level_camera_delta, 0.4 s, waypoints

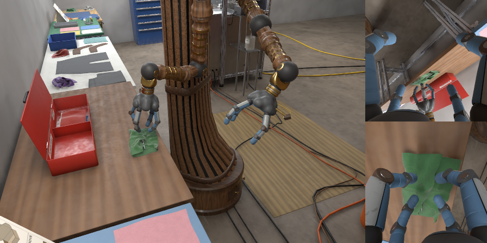R -217 692 1140, -20 98 -7, 89 15 -43, 57, tips 0 -38 179, 38 0 179, 0 38 179, -38 0 179. L 232 608 960, -57 81 -15, 29 2 -96, 160, tips 0 89 179, 90 0 179, 0 -90 179, -90 0 179. Base. Camera 1599, -2 51 86, 100 3 0

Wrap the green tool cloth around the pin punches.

R495493498501500498515t500491500i509500500m500509500r491500500 L500500500500500500499t500500500i501500499m500501500r500500499 B500500500
